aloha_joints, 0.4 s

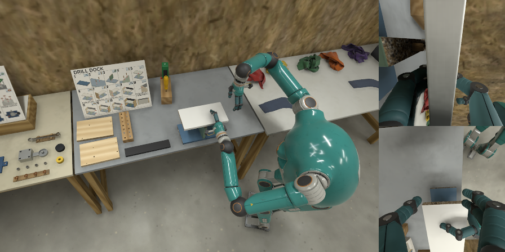R joints 123 73 -64 105 111 -106 -56, 469 -199 223, -1 -1 -100, -50 87 -1, 79, tips 0 -49 145, 12 47 147, -12 47 146. L joints 72 32 -43 106 -152 24 25, 574 -137 157, 51 -86 -1, -1 -2 100, 9, tips 0 14 145, 12 -12 145, -12 -12 145. Torso joints 372. Base. Camera 561 758 1235, 9 -58 -81, -97 -24 7
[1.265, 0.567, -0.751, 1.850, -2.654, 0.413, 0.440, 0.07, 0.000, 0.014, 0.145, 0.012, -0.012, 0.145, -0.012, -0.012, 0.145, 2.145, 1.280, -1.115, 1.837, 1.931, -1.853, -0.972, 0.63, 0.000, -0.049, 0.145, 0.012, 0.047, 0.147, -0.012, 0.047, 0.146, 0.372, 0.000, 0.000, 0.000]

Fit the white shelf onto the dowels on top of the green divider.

[1.239, 0.531, -0.729, 1.840, -2.660, 0.436, 0.391, 0.00, 0.000, -0.023, 0.120, 0.012, 0.028, 0.115, -0.012, 0.019, 0.128, 2.142, 1.280, -1.116, 1.839, 1.930, -1.851, -0.972, 0.63, 0.000, -0.049, 0.145, 0.012, 0.048, 0.147, -0.012, 0.048, 0.146, 0.373, 0.000, 0.000, 0.000]
